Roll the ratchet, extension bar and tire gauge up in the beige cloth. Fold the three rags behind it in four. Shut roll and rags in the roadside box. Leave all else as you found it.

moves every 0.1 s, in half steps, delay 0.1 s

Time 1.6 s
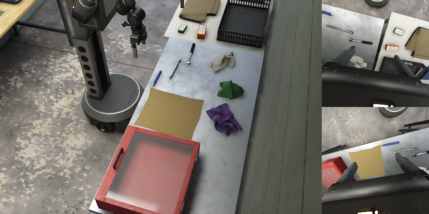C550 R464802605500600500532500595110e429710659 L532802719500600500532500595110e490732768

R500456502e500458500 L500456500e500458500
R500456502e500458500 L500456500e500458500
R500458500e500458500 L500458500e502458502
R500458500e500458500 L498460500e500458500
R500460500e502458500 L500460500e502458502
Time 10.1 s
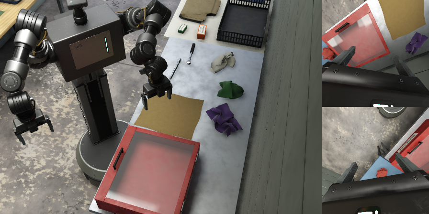C550 R371785449500600500584500554110e373691514 L494785497500600500584500554110e491713558

L500498502 B500500582
B500500580
L500500502 B500500578
B500500575
B500500571
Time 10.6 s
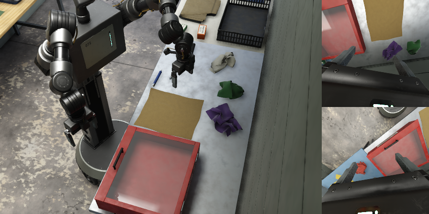C550 R419785451500600500564500577110e402691513 L523785533500600500564500577110e501713591

B500500566
B500500560
R496500500 L498498498 B500500554
B500500546
B500500539
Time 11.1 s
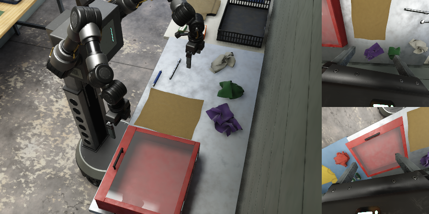C550 R454785462500600500544500590110e425691519 L536785566500600500544500590110e502713618

L498500498 B500500531
B500500523
R498500498 L498500498 B500500514
R496500498 L498500496
hold
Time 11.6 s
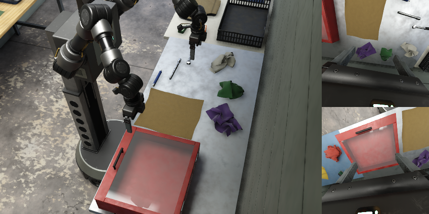C550 R467785469500600500536500593110e434691523 L539785580500600500536500593110e500713630

hold
hold
hold
hold
L494514520500508500497
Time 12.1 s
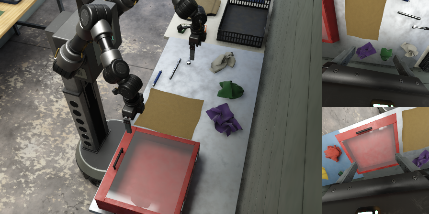C550 R467785468500600500536500593110e434690523 L539785579500600500536500593110e500713630

L487530539500516500492
L481546561500524500500
L479556576500528500494
L479560580500530500500
L477560578500532502495e521514586
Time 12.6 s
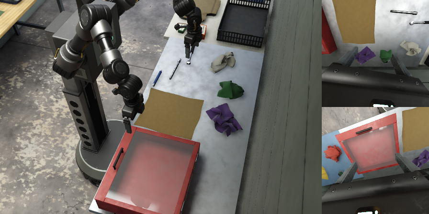C550 R467785468500600500536500593110e434690523 L535796592501600500552500585096e506714645

L475560576500534502500
L473560574500534500494
L475560574500534500500
L477558574500534500494
L480558570500534502500
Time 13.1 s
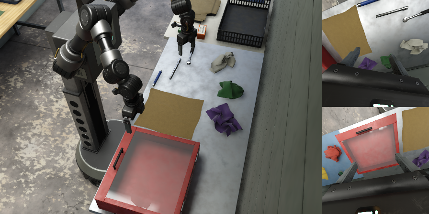C550 R467785468500600500536500593110e434690523 L529812612500600500576500565079e511720666

L480558567500534502494e514544564
L481554561500534500500e513548559
L481552557500534500495e506538551
L483550551500532500500e504536543
L484548545500532500494e508548543
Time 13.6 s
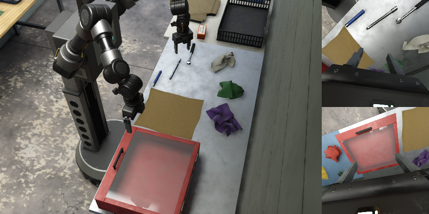C550 R467785468500600500536500593110e434691523 L524827629500600499592500538068e514730683

L486546541500532500500e507548539
L487548537500534500496
L487554537500532500500
L483564539500532500496
L482576543500532500500e505576539
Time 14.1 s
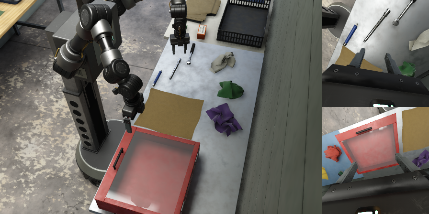C550 R467785468500600500536500593110e434690523 L520841639500600499600500509054e515741692

L482582545500532498496e502586542
L482584545500534498500
L483578539500534500496
L486568527500530500500e494558522
L490556517500528500500e497544512
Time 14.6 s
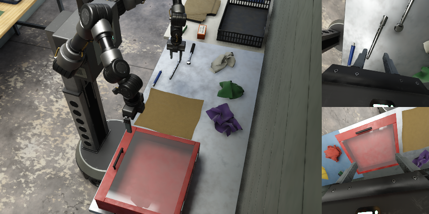C550 R467785469500600500536500593110e434690523 L516862650500600500598500478046e516759702

L495538510500522500500e500528502
L500524504500516498500
L498514502
L500504500
hold
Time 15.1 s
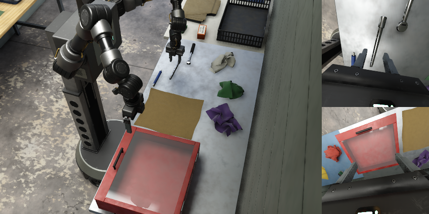C550 R467785468500600500536500593110e434691523 L515870652500600500593500464046e515767703

hold
L500514498500500500497
L502532498500500500491
L504552498e503542492
L506560497
L502550498
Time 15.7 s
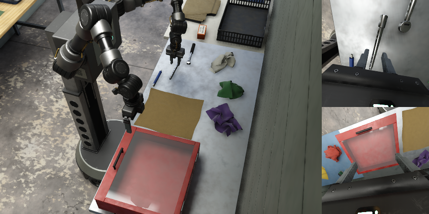C550 R467785468500600500536500593110e434690523 L516876652500600500593500464037e516771702

L500534500
L498522500
L498516500
L500510500
L502508500
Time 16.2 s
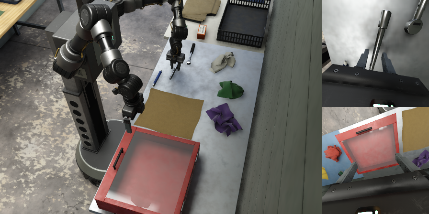C550 R467785468500600500536500593110e434690523 L516885652500600500593500464037e516778700

hold
hold
L500504500500498500494
hold
hold
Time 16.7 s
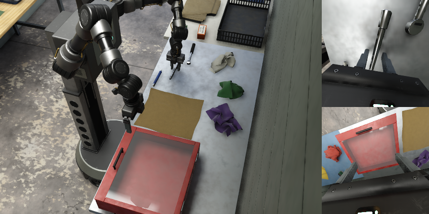C550 R467785468500600500536500593110e434690523 L516886652500600500593500464036e516779700

hold
L500502500500500500490
hold
hold
L500502500500500500491
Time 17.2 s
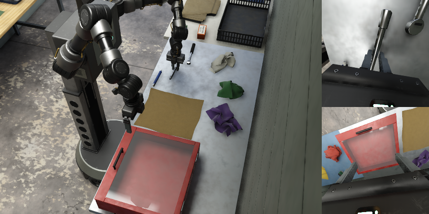C550 R467785468500600500536500593110e434690523 L516886651500600500594500465021e516779700

hold
hold
hold
L498502500500500500493
hold
hold
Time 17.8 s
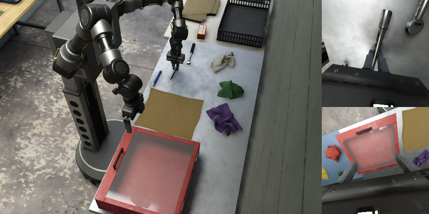C550 R467785468500600500536500593110e434690523 L516886651500600500594500465014e516779700

hold
L500500500
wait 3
L498486500
L498468498
L499450492
L496442482
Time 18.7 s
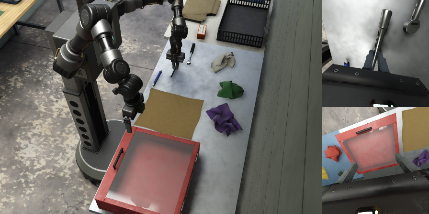C550 R467785468500600500536500593110e434690523 L516881651500600500594500465014e516777701

L491448463
L487464445e523478448
L481482424e531488424
L478492410500498500500e531496402
L472498403
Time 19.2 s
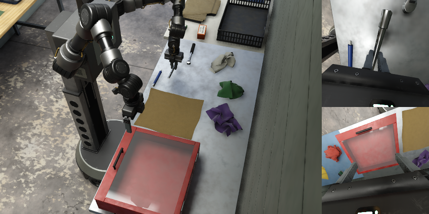C550 R467785468500600500536500593110e434690523 L512872638500600500594500465014e520771691

L473498401500498500500
L473498401
L473498401
L472500403498498500500e501506396
L472498403e497500399
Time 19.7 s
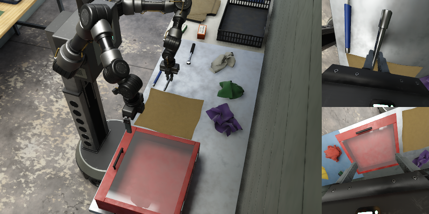C550 R467785468500600500536500593110e434690523 L505872612500600500594500467014e525773663

L474498403
L474498403500500500500
L472498405500498500500
L474498405
L476498410500498500500e472500411
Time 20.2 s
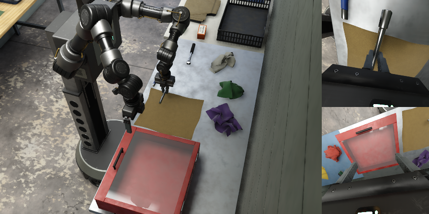C550 R467785468500600500536500593110e434690523 L498872586500600500595500468014e522774637

L477500414
L482508430
L486522449
L491532465
L494536479
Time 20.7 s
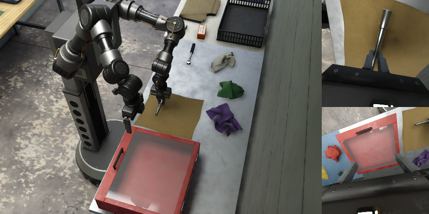C550 R467785468500600500536500593110e434691523 L493875567500600500595500469014e514777618

L497532490
L498522496
L500510498
L500502500
L500500502500498500500
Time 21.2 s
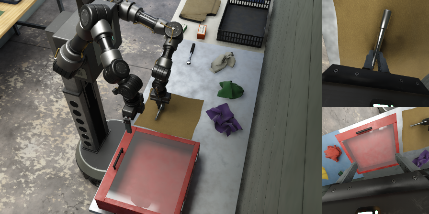C550 R467785468500600500536500593110e434691523 L492882565500600500595500469014e512783615

L500498502
hold
L500498500
hold
L500500500
L500504500
L500508500
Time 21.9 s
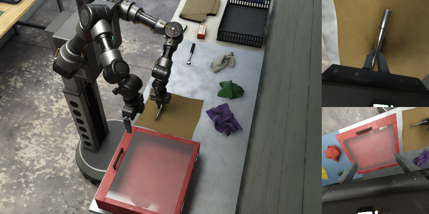C550 R467785468500600500536500593110e434691523 L492882565500600500595500470014e512783615

L500512500
L500512500
L498510502
hold
L500500500
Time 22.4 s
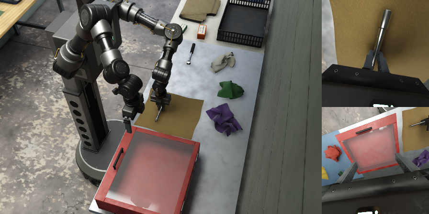C550 R467785468500600500536500593110e434691523 L492885565500600500595500470014e511785614

hold
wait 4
L500498500500500500506
hold
L500500500500500500510
L500500502500500500503
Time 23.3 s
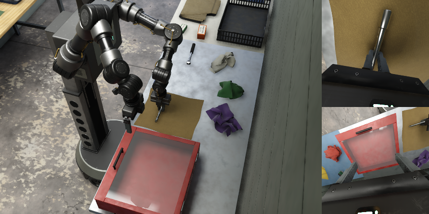C550 R467785468500600500536500593110e434691523 L492885565500600500595500470021e511785614

hold
hold
L500500500500500500509
hold
hold
hold
